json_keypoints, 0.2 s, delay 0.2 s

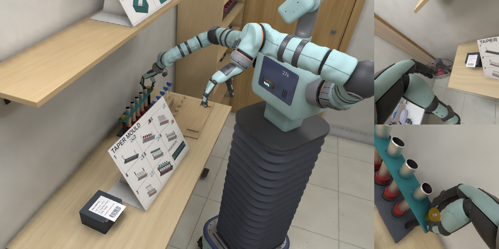R 310 -671 125, 0 0 -100, 85 -52 0, 22, tips 6 21 104, 21 54 105, 4 57 104. L 439 114 551, 0 0 -100, -100 0 0, 81, tips 13 10 103, 18 -89 104, 3 -90 105. Base. Camera 949 743 1067, -43 -67 -61, -86 51 5
{"right": {"points": [309.7, -671.4, 244.9, 291.5, -659.9, 125.0, 327.7, -681.9, 124.9], "thumb": [5.8, 20.8, 103.9], "index": [20.8, 54.4, 104.6], "middle": [4.4, 57.2, 103.9]}, "left": {"points": [439.5, 113.1, 671.2, 388.8, 113.4, 551.3, 489.4, 113.6, 551.1], "thumb": [12.7, 10.3, 103.3], "index": [17.8, -89.0, 104.3], "middle": [3.4, -89.5, 105.2]}, "base": [0.0, 0.0, 0.000]}

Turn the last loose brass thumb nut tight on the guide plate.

{"right": {"points": [310.1, -672.6, 244.8, 288.4, -658.9, 124.9, 331.5, -685.5, 124.7], "thumb": [8.2, 15.9, 103.5], "index": [20.3, 60.1, 104.7], "middle": [4.6, 62.2, 104.4]}, "left": {"points": [439.8, 112.3, 671.2, 389.2, 112.5, 551.3, 489.8, 112.7, 551.0]}}
